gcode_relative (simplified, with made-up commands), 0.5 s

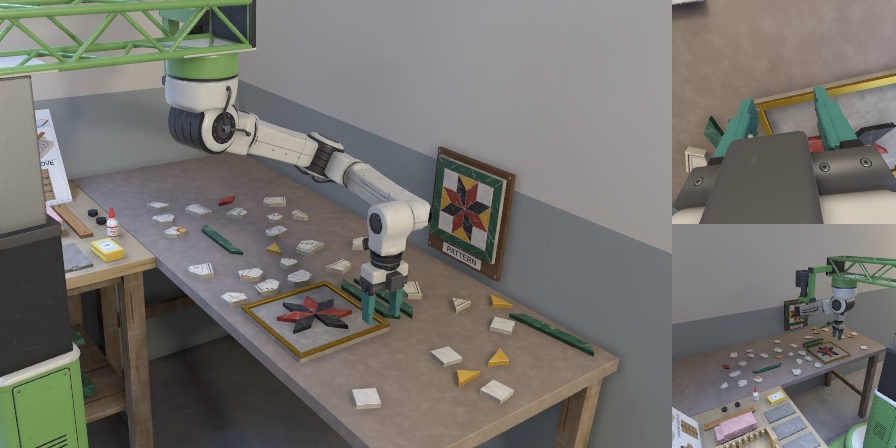R 586 -294 74, 0 1 -100, -99 17 0, 62. Base. Camera -488 -1238 897, 64 66 -40, 73 -68 5

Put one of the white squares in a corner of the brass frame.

G91 G1 X47.4 Y-104.1 Z-8.3 A-0.4 B0.1 C-2.7 S62.2
